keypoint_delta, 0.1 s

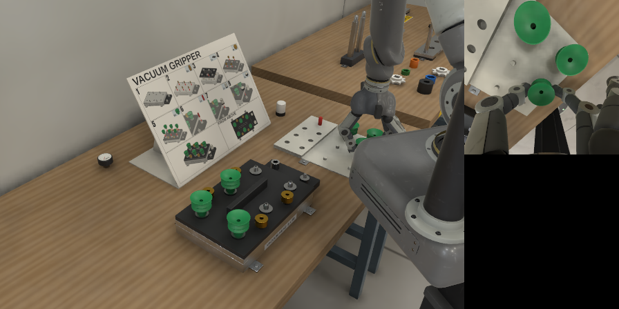R 368 667 1030, 0 100 0, 100 0 -4, 37, tips 0 -32 176, 30 121 160, 0 28 178, -30 121 161. Base. Camera 1510, 0 56 83, 100 0 0

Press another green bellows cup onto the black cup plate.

R495468496516500499485500502t500523492i500492506m500465485r500492506 B500500500
